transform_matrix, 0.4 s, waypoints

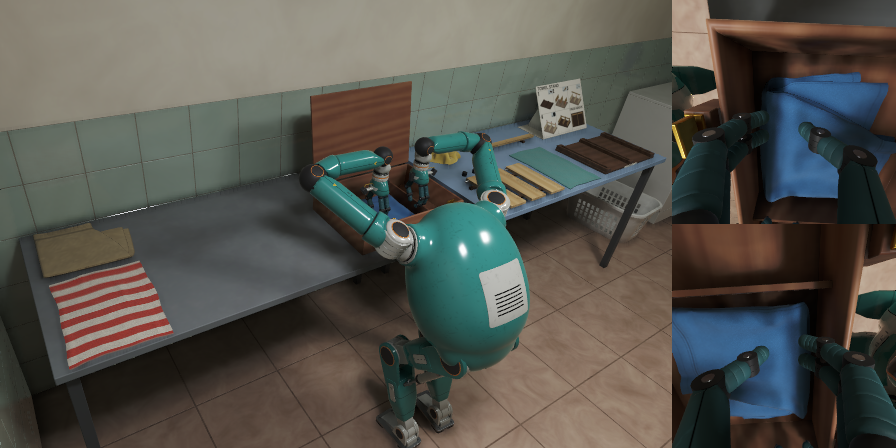R 368 -97 119, -1 0 -100, -100 -1 1, 32, tips 0 -25 146, 12 24 147, -12 24 147. L 361 100 119, -3 1 -100, 100 1 -3, 32, tips 0 25 145, 12 -24 147, -12 -24 146. Base. Camera -902 1170 1153, 68 -48 -55, -53 -84 8
right matrix: 0.009 -1.000 -0.014 0.368 -1.000 -0.009 0.002 -0.097 -0.002 0.014 -1.000 0.119; gripper: 0.032; thumb: 0.000 -0.025 0.146; index: 0.012 0.024 0.147; middle: -0.012 0.024 0.147
left matrix: -0.010 1.000 -0.027 0.361 1.000 0.011 0.006 0.100 0.006 -0.027 -1.000 0.119; gripper: 0.032; thumb: 0.000 0.025 0.145; index: 0.012 -0.024 0.147; middle: -0.012 -0.024 0.146
base: 0.000 0.000 0.000

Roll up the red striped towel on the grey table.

right matrix: 0.009 -0.997 0.081 0.425 -1.000 -0.010 -0.006 -0.083 0.007 -0.081 -0.997 0.215; thumb: 0.000 -0.025 0.145; index: 0.012 0.024 0.146
left matrix: -0.012 0.997 0.071 0.420 1.000 0.011 0.015 0.114 0.014 0.072 -0.997 0.214; index: 0.012 -0.025 0.146
